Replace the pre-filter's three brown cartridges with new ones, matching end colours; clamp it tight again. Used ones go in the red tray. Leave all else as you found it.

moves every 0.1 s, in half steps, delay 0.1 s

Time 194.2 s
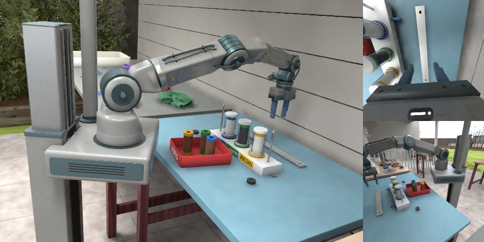C520 R611604564500600500589500546052e541534511

hold
hold
R500510500
R500524500
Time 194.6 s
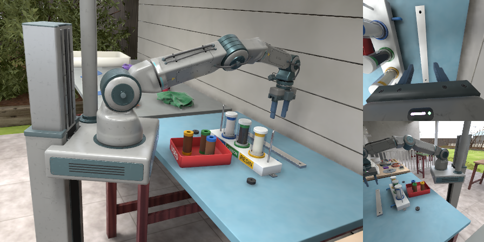C520 R611605563500600500589500546052e541534511

R498548499
R500568500
R498588499
R499598502
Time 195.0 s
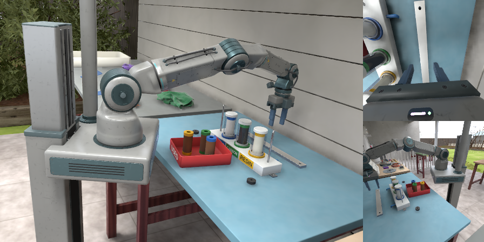C520 R611615563500600500589500546052e542537511

R500598500
R500590500
R500572500
R500554500
